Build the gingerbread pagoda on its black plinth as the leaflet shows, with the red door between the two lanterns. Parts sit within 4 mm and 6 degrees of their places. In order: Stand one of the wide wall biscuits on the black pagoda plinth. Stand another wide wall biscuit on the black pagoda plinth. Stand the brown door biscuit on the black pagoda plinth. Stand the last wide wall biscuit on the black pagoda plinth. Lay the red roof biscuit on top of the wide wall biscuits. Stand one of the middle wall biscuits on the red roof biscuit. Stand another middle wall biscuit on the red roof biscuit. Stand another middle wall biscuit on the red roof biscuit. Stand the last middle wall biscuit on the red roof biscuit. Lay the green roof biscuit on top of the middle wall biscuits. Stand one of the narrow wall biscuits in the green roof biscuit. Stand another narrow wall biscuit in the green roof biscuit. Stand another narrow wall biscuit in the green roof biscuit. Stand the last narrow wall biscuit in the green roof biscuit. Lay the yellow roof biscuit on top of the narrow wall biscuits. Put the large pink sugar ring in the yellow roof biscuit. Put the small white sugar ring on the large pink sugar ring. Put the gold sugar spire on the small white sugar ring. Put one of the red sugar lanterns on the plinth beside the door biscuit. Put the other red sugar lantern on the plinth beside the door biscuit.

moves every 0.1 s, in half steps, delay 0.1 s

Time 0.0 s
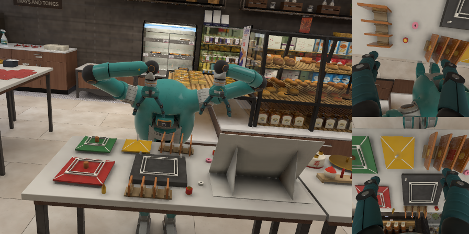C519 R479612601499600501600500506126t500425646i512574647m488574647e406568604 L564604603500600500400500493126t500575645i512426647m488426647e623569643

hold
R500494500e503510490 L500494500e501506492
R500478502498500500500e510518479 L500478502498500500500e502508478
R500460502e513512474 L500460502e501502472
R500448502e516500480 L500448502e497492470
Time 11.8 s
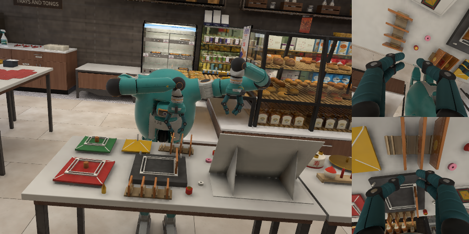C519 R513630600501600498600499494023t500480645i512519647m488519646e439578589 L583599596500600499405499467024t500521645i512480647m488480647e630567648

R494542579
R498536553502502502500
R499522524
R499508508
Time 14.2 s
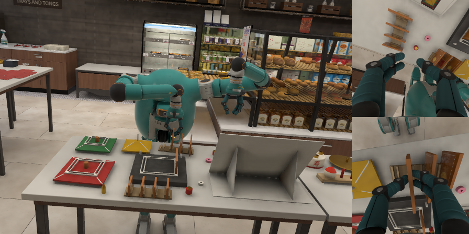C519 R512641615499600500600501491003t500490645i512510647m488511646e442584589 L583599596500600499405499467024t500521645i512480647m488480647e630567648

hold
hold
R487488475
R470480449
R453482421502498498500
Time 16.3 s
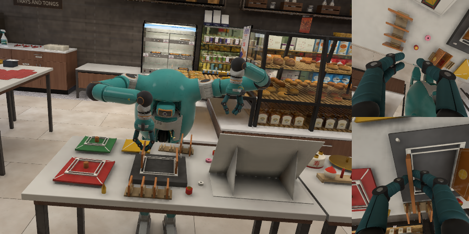C519 R478639556503600505600498495003t500490645i512510647m488511646e414586593 L583599596500600500405499467024t500521645i512480647m488480647e630567648

R502510500
R500510500
R500508500t500512495i500487494m500492497
R500506500
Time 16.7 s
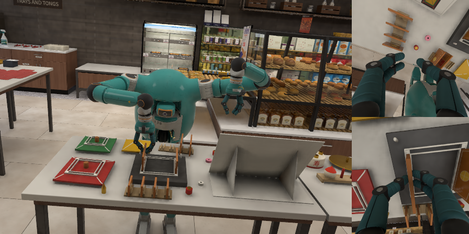C519 R479642556503600506600498495003t500490645i512510647m488511646e414588593 L583599596500600500405499467024t500521645i512480647m488480647e630567648

R500504498
R500504496
R499504494
R500508498494500499500
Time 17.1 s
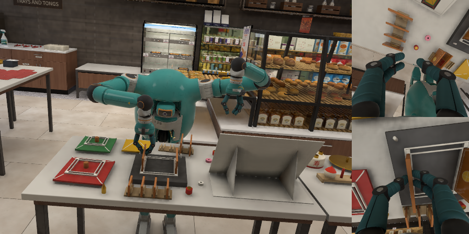C519 R479643555503600506600498495003t500490645i512509646m488511646e415588593 L583599596500600500405499467024t500521645i512480647m488480647e630567648

R500512504490500499500
R500508504e490496503
hold
hold
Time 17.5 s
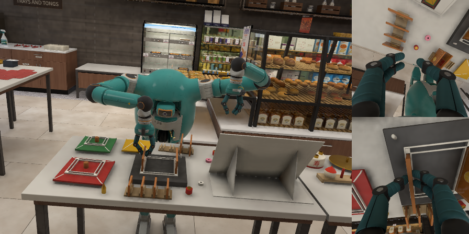C519 R479645556503600501600497495003t500490645i512509646m488511646e413588593 L583599597500600500405500467024t500521645i512480647m488480647e630568648

hold
R500502500t500509496i500490496m500494498
R500504500t500503499i500497499m500498499
Rt500499500i500501500m500501500
R500502500t500498500i500502500m500502500
R500494500t500497500i500503500m500503500
R500484500t500496500i500504500m500504500
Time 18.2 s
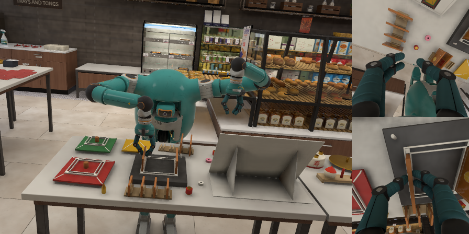C519 R479645556503600501600497495007t500488646i512511647m488513646e413588593 L583599596500600500405499467024t500521645i512480647m488480647e630568648

R500464500t500492500i500508500m500508500
R502452504m500505500
R516452522i500505500
R535458545
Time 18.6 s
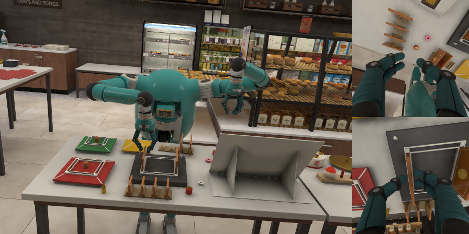C519 R479637557503600501600497495021t500481646i512518647m488519646e414584593 L583599596500600500405499467024t500521645i512480647m488480647e630567648

R551464565
R565468582500502502500e533474492
R570476591e541472492
R570482591500502502500e549484489
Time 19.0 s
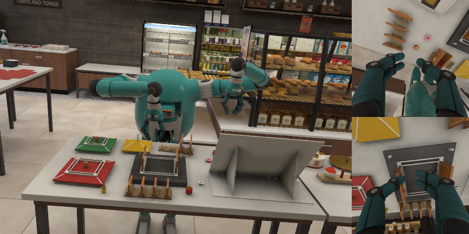C519 R491629572502600500600498495022t500480646i512519647m488519646e420579592 L583599596500600500405499467024t500521645i512480647m488480647e630567648

R572494591500502502500e559490488
R572504591500502502500
R570512591500502502500
R568524589502504502500
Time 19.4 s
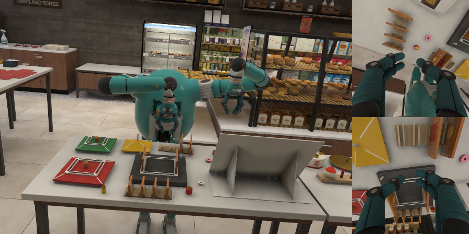C519 R505628589501600500600499493022t500480646i512519647m488519646e430577590 L583599596500600500405500467024t500521645i512480647m488480647e630568648

R568532587
R565536582500502500500
R551536565
R535534545
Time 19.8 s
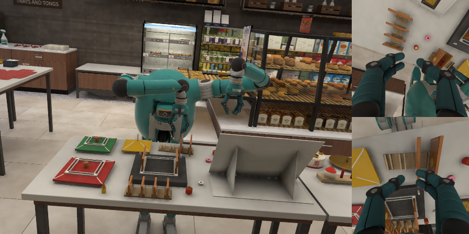C519 R521635610499600500600501491022t500480646i512519647m488519646e451580590 L583599596500600500405500467024t500521645i512480647m488480647e630568648

R516520520
hold
R500500500
hold
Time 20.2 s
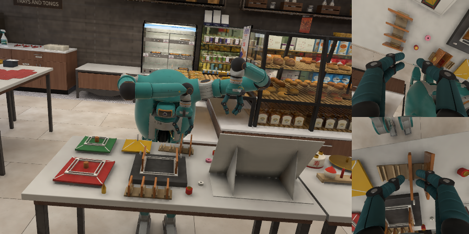C519 R524639614499600500600500491022t500480646i512519647m488519646e454581590 L583599596500600500405499467024t500521645i512480647m488480647e630568648

R502504500t500505500i500495500m500497501
R502520500500500502500t500506500m500496501
R500536500i500495500m500496500e504512500
R500538500t500506500i500494500m500494500
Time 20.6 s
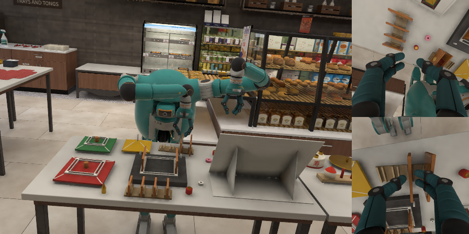C519 R524643614499600500600501491014t500485646i512515647m488516647e455583590 L583599596500600500405499467024t500521645i512480647m488480647e630567648

R500530500t500506500i500494500m500494500
R500522500t500506500i500494500
R500516500t500506500i500494500m500494500
R500510500t500502499i500498499m500498499
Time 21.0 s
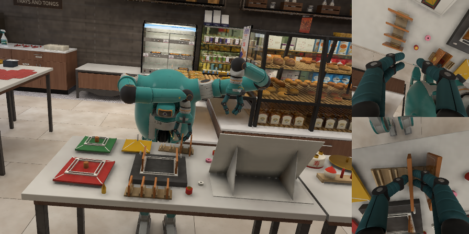C519 R524648614499600500600501491005t500489646i512511648m488511647e455586590 L583599596500600500405499467024t500521645i512480647m488480647e630567648

Rt500507496i500495497m500495497
Rt500511494i500491496m500492496
R500504500t500514493i500489495m500490496
R500502500m500490496
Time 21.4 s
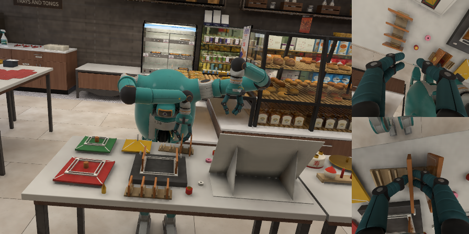C519 R524649614499600500600501491003t500490645i512510647m488510646e455586590 L583599596500600500405499467024t500521645i512480647m488480647e630567648

R500500500
R500494500
R500484500
R500464498
R500450500
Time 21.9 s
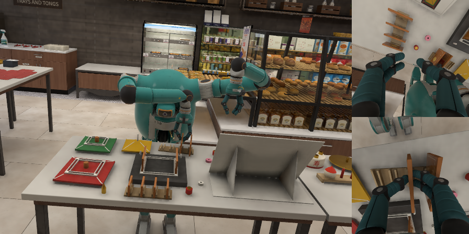C519 R524646614499600500600501491003t500490645i512510647m488510646e455584590 L583599596500600500405499467024t500521645i512480647m488480647e630567648

R500464500
hold
hold
hold
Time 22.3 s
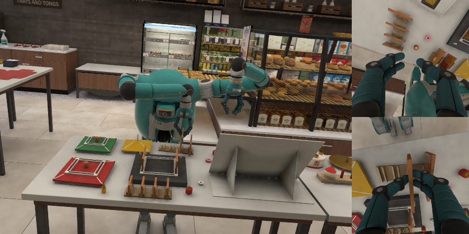C519 R524640614499600500600501491003t500490645i512510647m488510646e455581590 L583599596500600500405499467024t500521645i512480647m488480647e630567648

R492488481500526498500
R481478458500552498500
R469482439502562498500
R464490425502566498500
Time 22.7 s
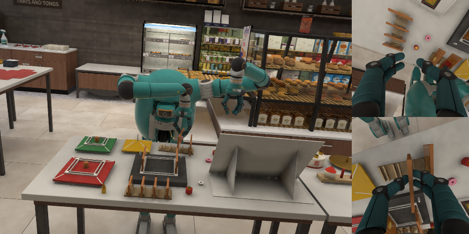C519 R523638610500600500596500472003t500490645i512510647m488510646e451580590 L583599596500600500405499467024t500521645i512480647m488480647e630567648

R463494421500568498500e448488500
R463496421498568498500
R464496423498568498500
R464498423498568498500
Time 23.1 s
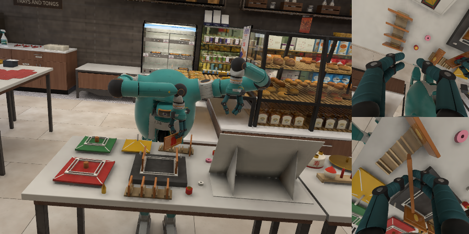C519 R514636591501600499566499424003t500490645i512510647m488510646e437579589 L583599596500600500405499467024t500521645i512480647m488480647e630567648

R463498421498566498500
R464500423498566498500
R471508435498564498500
R479516450498558498500
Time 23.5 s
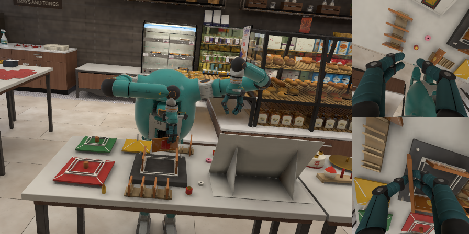C519 R506636574502600497520497402003t500490645i512510647m488510646e431579590 L583599596500600500405499467024t500521645i512480647m488480647e630567648

R489512473498534500500e494500501
R497504492498510500500e500496500
Re502498500
R500498502500500500500
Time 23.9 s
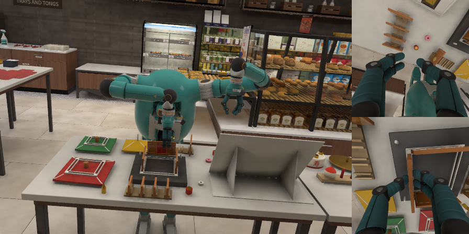C519 R504639569502600496499496400003t500490645i512510647m488510646e430580590 L583599596500600500405500467024t500521645i512480647m488480647e630568648

R500500502
R500506498
R500512496500500498500
R500514498
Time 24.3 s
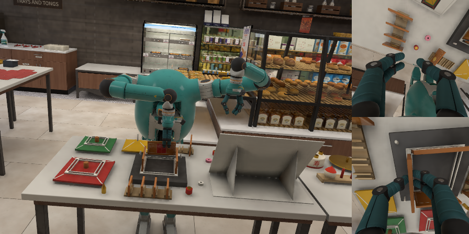C519 R504639569502600496499496400003t500490645i512510647m488510646e430580590 L583599596500600500405499467024t500521645i512480647m488480647e630568648

R500512500
R500508500
R500508500
R500506500
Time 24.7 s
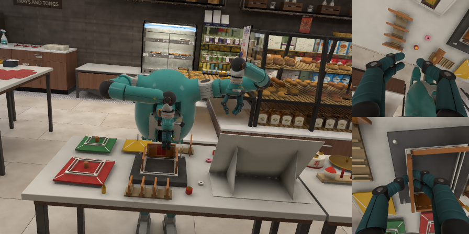C519 R504642569503600496499496400003t500490645i512510647m488510646e430582590 L583599596500600500405499467024t500521645i512480647m488480647e630568648

R498504500
R496502500
R494504501
R498508500498500504500
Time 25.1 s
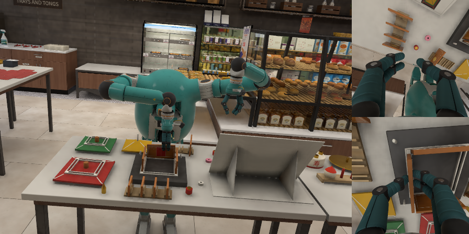C519 R503643569503600496499496400003t500490645i512510647m488510646e429582590 L583599596500600500405499467024t500521645i512480647m488480647e630568648

R504512500499500510500
R506508499
R502504500
hold
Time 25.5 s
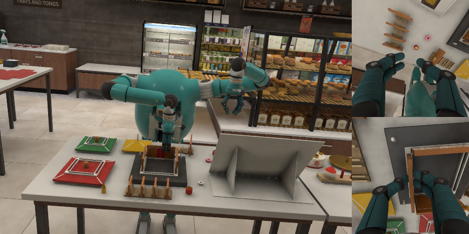C519 R504645569498600495499495400003t500490645i512510647m488510646e432583589 L583599596500600500405499467024t500521645i512480647m488480647e630568648

hold
R500502500t500509496i500492497m500493497
Rt500503499i500497499m500497499
Rt500499500i500501500m500501500
R500500500t500498500i500502500m500502500
R500494500t500497500i500503500m500503500
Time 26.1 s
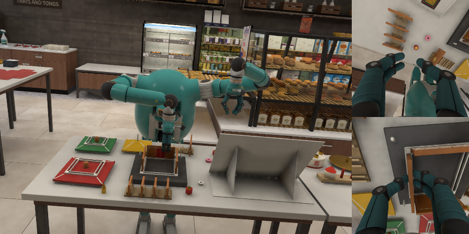C519 R503645569498600495499495400005t500489646i512511647m488511647e432583589 L583599596500600500405499467024t500521645i512480647m488480647e630568648

R500484500t500496500i500504500m500504500
R500464500t500492500i500507500m500507500
R502450504500496500500e502470504
R516448520502476500500m500504500e512470503
